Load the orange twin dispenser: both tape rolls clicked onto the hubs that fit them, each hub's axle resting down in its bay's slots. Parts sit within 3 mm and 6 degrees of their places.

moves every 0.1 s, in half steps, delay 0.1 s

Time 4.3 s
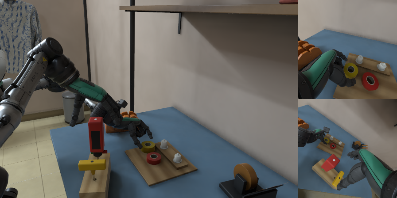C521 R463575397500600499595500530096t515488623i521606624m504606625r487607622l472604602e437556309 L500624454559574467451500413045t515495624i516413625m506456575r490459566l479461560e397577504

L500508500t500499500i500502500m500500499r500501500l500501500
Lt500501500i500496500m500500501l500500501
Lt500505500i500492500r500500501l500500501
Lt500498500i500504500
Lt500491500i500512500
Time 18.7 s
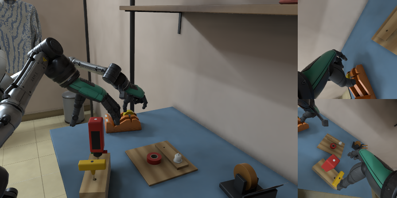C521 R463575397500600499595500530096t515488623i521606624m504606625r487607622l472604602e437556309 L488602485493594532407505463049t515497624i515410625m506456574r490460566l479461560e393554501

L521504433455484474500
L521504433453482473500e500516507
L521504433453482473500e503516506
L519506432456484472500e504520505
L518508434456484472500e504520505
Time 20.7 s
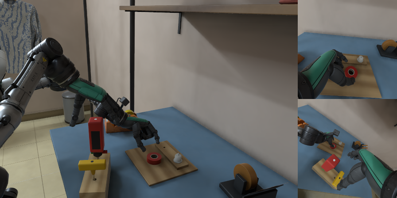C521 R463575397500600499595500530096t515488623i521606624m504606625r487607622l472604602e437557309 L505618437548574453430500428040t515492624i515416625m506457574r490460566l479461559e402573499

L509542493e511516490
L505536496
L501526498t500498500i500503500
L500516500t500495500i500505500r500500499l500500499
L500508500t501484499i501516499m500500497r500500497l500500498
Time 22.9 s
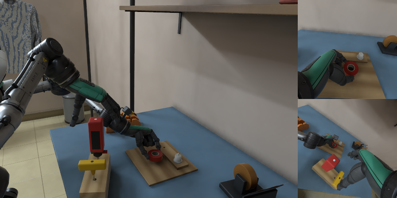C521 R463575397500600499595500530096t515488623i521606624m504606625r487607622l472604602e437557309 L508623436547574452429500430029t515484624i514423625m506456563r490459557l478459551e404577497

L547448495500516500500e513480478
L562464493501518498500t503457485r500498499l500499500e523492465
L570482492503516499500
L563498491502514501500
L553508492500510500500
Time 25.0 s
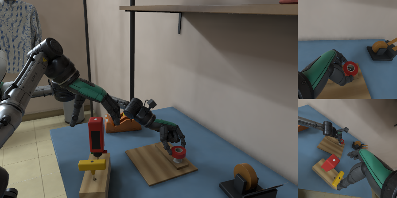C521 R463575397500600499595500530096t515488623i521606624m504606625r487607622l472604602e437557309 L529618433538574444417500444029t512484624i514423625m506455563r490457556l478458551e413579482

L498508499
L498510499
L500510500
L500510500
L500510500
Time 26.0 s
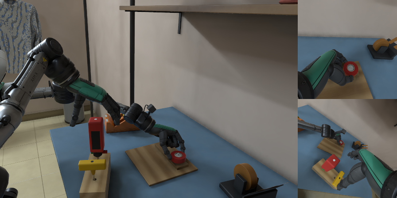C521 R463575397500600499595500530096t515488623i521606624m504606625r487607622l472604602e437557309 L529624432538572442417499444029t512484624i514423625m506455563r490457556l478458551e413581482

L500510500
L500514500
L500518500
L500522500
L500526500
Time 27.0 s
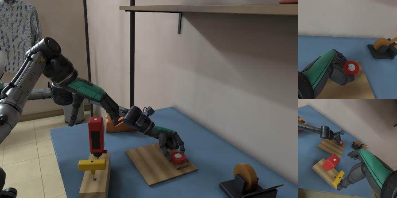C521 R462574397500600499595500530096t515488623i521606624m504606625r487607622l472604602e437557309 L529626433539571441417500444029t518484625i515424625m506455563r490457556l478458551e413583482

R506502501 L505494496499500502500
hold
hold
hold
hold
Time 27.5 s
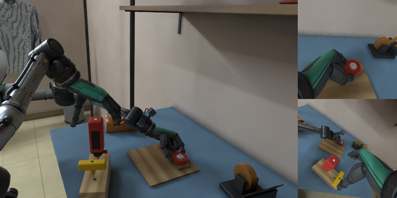C521 R463575397500600499595500530096t515488623i521606624m504606625r487607622l472604602e437557309 L530627433539571441417499444027t517482624i514425624m506455563r490457556l478458551e413584482

hold
hold
hold
hold
hold
L497500498502500501500t501478495i503522495
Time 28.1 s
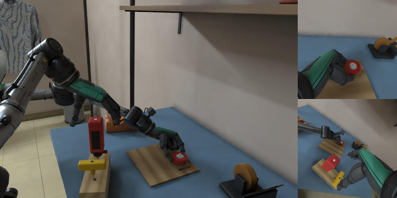C521 R463575397500600499595500530096t515488623i521606624m504606625r487607622l472604602e437557310 L530626433539571441417499444027t517482624i514425624m506455563r490457556l478458551e413583482

Lt500499500i500501500
L498500499t500501500i500499500
Lt500501500i500499500
Lt500501500i500499500
Lt500502500i500498500
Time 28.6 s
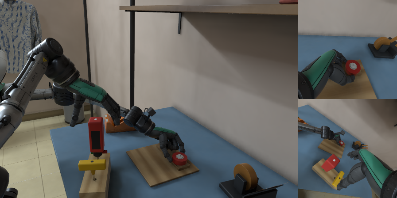C521 R463575397500600499595500530096t515488623i521606624m504606625r487607622l472604602e437557310 L530626432538572442417499444031t517485624i513422625m506455563r490457556l478458551e413583482

Lt499509499i500492500m500501504r500502504l501502502
Lt499509500i501489501m500502507l500501503
Lt498506500i501493500m500501509r500502507l501502506
Li501499500l500500504
Lm500499504r500500504l500500502
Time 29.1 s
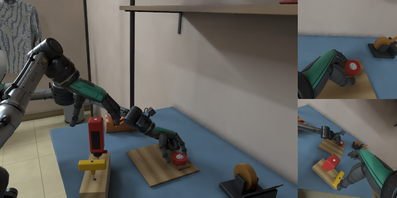C521 R463575397500600499595500530096t515488623i521606624m504606625r487607622l472604602e437557310 L529626433538572442417499444044t516493624i514412625m506457571r490459562l478460556e413583482

Lr500500502l500500502
Lm500500502r500500502
Lt500499500
Lr500500501l501500501
L500498500
L501496498502500501500
L503492495l500501501
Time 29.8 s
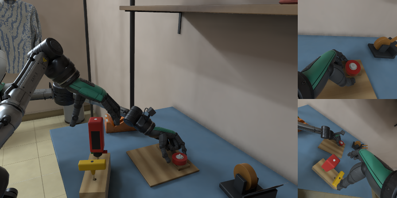C521 R463575397500600499595500530096t515488623i521606624m504606625r487607622l472604602e437557310 L530626433538572442417499444043t515493624i515413625m506457574r490459565l479460559e413583482

L504488493503500502500
L506490494
L505492496504500500500
L502496497
hold
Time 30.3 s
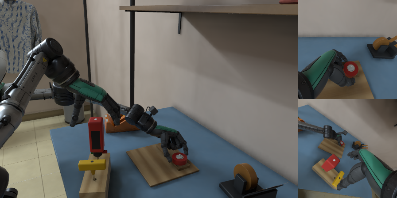C521 R463575397500600499595500530096t515488623i521606624m504606625r487607622l472604602e437557310 L531624431537574444417500444043t515493624i515413625m506457574r490459566l479461560e414582479

hold
Lt500497500i501503500
Lt500492500i501509500
Lt500488500i500513500
Lt500489500i500512500
Lt500501500i500501500
Lt501486498i502516497m500500498r500500499l500499499
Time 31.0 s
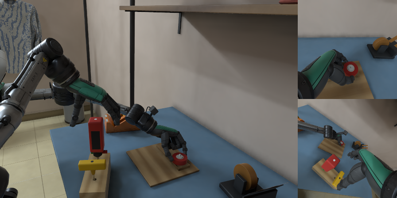C521 R463575397500600499595500530096t515488623i521606624m504606625r487607622l472604602e437557310 L531624431537574444417500444031t515486625i515422626m506457574r490459566l479461560e414582479

Lt503469492i504531491m500500497r500500497l501500497
Lt504457486i506541485m500500497l501500497
Lm500500497r500500497l501499497
Lt504456485i507543484m500500497r500500497l501500497
Lm500500497l500500498
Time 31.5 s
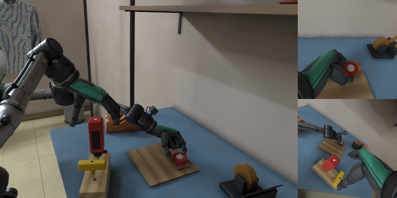C521 R463575397500600499595500530096t515488623i521606624m504606625r487607622l472604602e437557310 L531624431537574444417500444029t515484624i513423625m506457570r490459562l479460556e414582479

Lm500500497r500500497l500500498
hold
L500498500i506544483m500500497r500499497l500499498
L500496500
L500490500m500500497l500499498
L500482500m500499498r499499499
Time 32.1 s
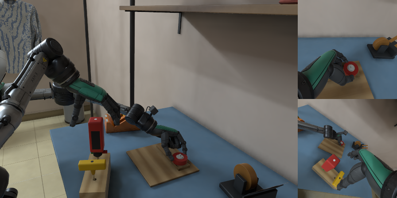C521 R463575397500600499595500530096t515488623i521606624m504606625r487607622l472604602e437557310 L531624431537574444417500444028t515483624i516423625m506457565r490459558l479460553e414582479

L499472502502500501500
L497460505507502504500
L492448509515504506500m500499499r500499499l500499499e499462495
L482442522525506512500
L472438537537510517500
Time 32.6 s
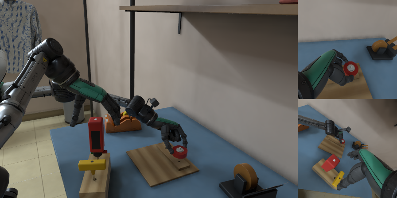C521 R463575397500600499595500530096t515488623i521606624m504606625r487607622l472604602e437556309 L530616432534578448416500445029t514483624i516423625m506455563r490458557l478459551e414577479

L460448553543512521500
R500500500 L452458567549512524500
L447466575550512525500
L443470578550512525500e479452516
L440478578552512526500
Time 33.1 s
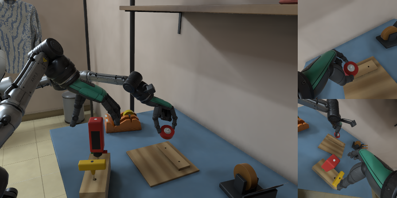C521 R463575397500600499595500530096t515488623i521606624m504606625r487607622l472604602e437556309 L518604449514597481411504455029t514483624i516423625m506455562r490457556l478458551e411565481

L439482580554512527500
L442488579552514526500
L442498579552514526500
L440504578552512526500e479478520
L440508578552512526500t506457485e474474520
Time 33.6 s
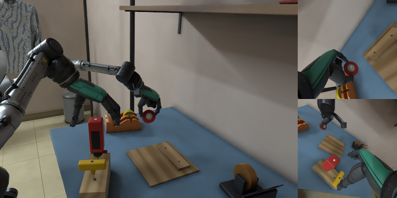C521 R463575397500600499595500530096t515488623i521606624m504606625r487607622l472604602e437557310 L501600471491596528406501467029t514483624i516423625m506455562r490457556l478458551e405556487

L445510574549510524500
L449516567542510520500
L458520556530508515500
L467522545521504512500
L478516529514502508500
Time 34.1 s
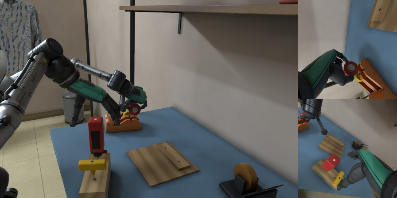C521 R463575397500600499595500530096t515488623i521606624m504606625r487607622l472604602e437557309 L486603492479574564403494475029t515483624i516423625m506455562r490457556l478458551e398552494

L488510516509502505500
L493504508
hold
hold
hold
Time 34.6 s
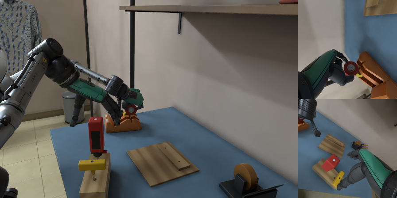C521 R463575397500600499595500530096t515488623i521606624m504606625r487607622l472604602e437557309 L483605496477568569403491476029t515483624i516423625m506455562r490457556l478458551e396552496

L500512496504496500500
L500522496507494500500e514502485
L500524496
L499520497503500499500
L499520497
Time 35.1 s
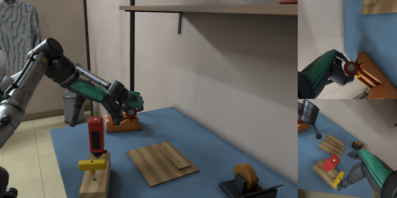C521 R463575397500600499595500530096t515488623i521606624m504606625r487607622l472604602e437556309 L483609496475566571404492473029t515483624i516423625m506455562r490457556l478458551e398553494

L500516496
L502512497t506457484i505543483
L500512500
L499510502
L498510503
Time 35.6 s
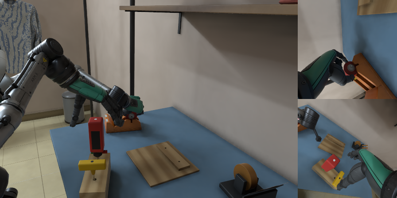C521 R463575397500600499595500530096t515488623i521606624m504606625r487607622l472604602e437557309 L483613495475566571404493474029t517483624i514423625m506455562r490457556l478458551e400555494

L499514502
L499520502
L500520500t502458485
L498518499
L500516500
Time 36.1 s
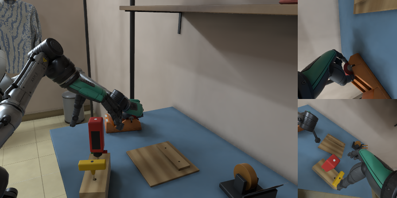C521 R463575397500600499595500530096t515488623i521606624m504606625r487607622l472604602e437557309 L483617496475566571404493474029t517483624i514423625m506455562r490457556l478458551e400557494

L500512500
hold
hold
hold
L500500500
hold
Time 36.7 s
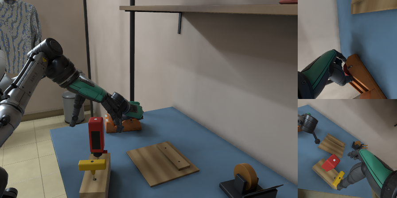C521 R463575397500600499595500530096t515488623i521606624m504606625r487607622l472604602e437557309 L483620496475566571404492474029t513483624i514423625m506455562r490457556l478458551e401558494

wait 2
Lt504473493i504528493
Lt501495500i501505500
Lt500501500i500499500
Lt500501500i500498500
Lt501501500i500498500
Lt501501500i500498500
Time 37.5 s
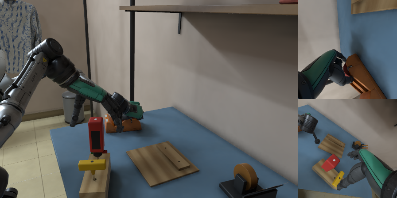C521 R463575397500600499595500530096t515488623i521606624m504606625r487607622l472604602e437557309 L483620496475566571404492474033t512486624i514421625m506455562r490457556l478458551e401558495

Lt502508499i501493500m500501503r500501502l500501502
Lt503510500i501489500m500502507r500501504l500501503
Lt503509500i501493500m500502507r500503505l501502506
Lt501502500i500499500m500501507r500501506l501501503
L500496500t500497500i500504500m500500505
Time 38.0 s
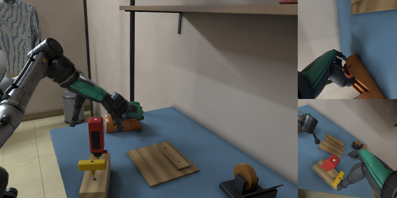C521 R463575397500600499595500530096t515488623i521606624m504606625r487607622l472604602e437557309 L483620496475566571404493474046t515495624i515411625m506457569r490459560l478460554e401558494

L500492500r500499503l500500502
L501484498t500502500i500497500m500499502r500500502l500500503
L500470496r500500502l500500502
L501456494l500500502
L501444494
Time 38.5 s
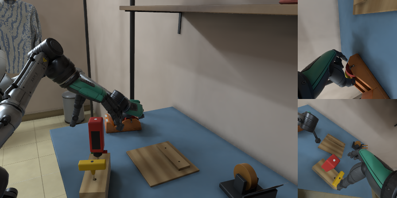C521 R463575397500600499595500530096t515488623i521606624m504606625r487607622l472604602e437557309 L483616495475566571404493474046t515495624i515411625m506456574r490460565l478460558e400557494

L495436493
L485432489l501501501e480464498
L475434488
L464440486
L463454488
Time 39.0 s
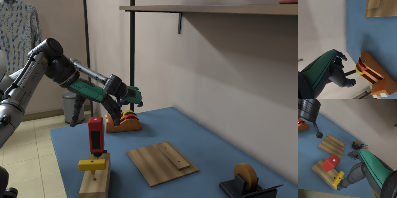C521 R463575397500600499595500530096t515488623i521606624m504606625r487607622l472604602e437556309 L481600493476566571404493474048t515496624i515410625m506456574r490460566l479461560e396549494

L473468491
L482482494
hold
L498496499
hold
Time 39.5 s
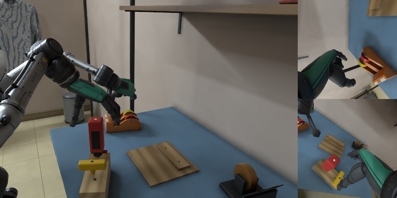C521 R463575397500600499595500530096t515488623i521606624m504606625r487607622l472604602e437556309 L474592490476566571404493474048t515496624i515410625m506456574r490460566l479461560e392546496

hold
hold
hold
hold
hold
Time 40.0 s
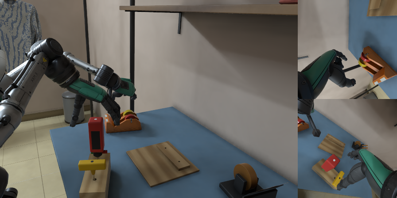C521 R463575397500600499595500530096t515488623i521606624m504606625r487607622l472604602e437556309 L474592491475566571404493474048t515496624i515410625m506456574r490460566l479461560e392546496

hold
hold
hold
hold
hold
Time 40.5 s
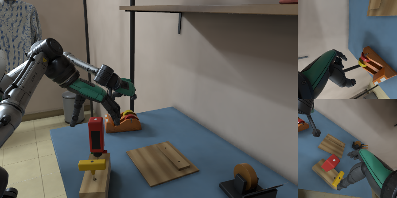C521 R463575397500600499595500530096t515488623i521606624m504606625r487607622l472604602e437556309 L474592491475566571404493474048t515496624i515410625m506456574r490460566l479461560e392546496

done
